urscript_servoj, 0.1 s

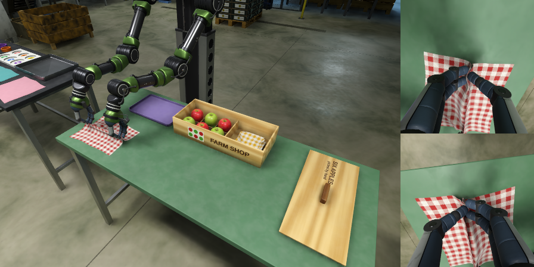R joints -9 38 61 -8 -62 -168, 738 -124 42, -5 0 -100, -100 3 5, 0, tips 0 -7 145, 12 5 147, -12 4 147. L joints -11 37 62 -8 -63 -166, 732 109 43, -5 0 -100, 100 3 -5, 0, tips 0 9 146, 12 -6 147, -12 -6 147. Torso joints 638. Base. Camera 1263 894 772, -65 -41 -64, -53 85 0
servoj([-0.1650, 0.6559, 1.0684, -0.1322, -1.0863, -2.9243]) # right
rq_move(255) # right
set_thumb([0.000, -0.007, 0.145]) # right
set_index([0.012, 0.005, 0.147]) # right
set_middle([-0.012, 0.004, 0.147]) # right
servoj([-0.1905, 0.6464, 1.0869, -0.1476, -1.0975, -2.8995]) # left
rq_move(255) # left
set_thumb([0.000, 0.009, 0.146]) # left
set_index([0.012, -0.006, 0.147]) # left
set_middle([-0.012, -0.006, 0.147]) # left
set_torso([0.638])
set_base([0.000, 0.000, 0.0000])

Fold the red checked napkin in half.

servoj([-0.1648, 0.6565, 1.0713, -0.1329, -1.0901, -2.9243]) # right
rq_move(254) # right
set_thumb([0.000, 0.017, 0.131]) # right
set_index([0.012, -0.014, 0.137]) # right
set_middle([-0.012, -0.016, 0.136]) # right
servoj([-0.1910, 0.6475, 1.0924, -0.1480, -1.1039, -2.8999]) # left
set_thumb([0.000, -0.016, 0.131]) # left
set_index([0.012, 0.016, 0.136]) # left
set_middle([-0.012, 0.014, 0.136]) # left
set_base([0.000, 0.000, -0.0001])
